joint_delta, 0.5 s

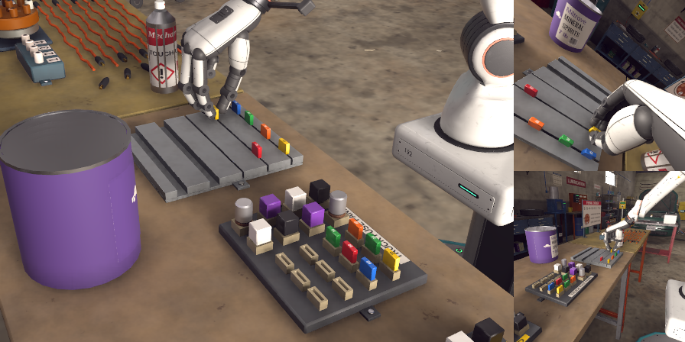R joints 37 1 125 43 33 -85, 528 -226 26, 6 -1 -100, 100 -2 6, 6, tips 21 52 177, 33 80 178, 8 80 178, -14 57 94, -30 55 84. Torso joints 372. Base. Camera 1001 733 532, -43 -74 -52, -87 50 2

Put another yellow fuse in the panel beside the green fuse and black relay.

R500501501503498498494t502523492i499488496m500489495r500500496l501501496
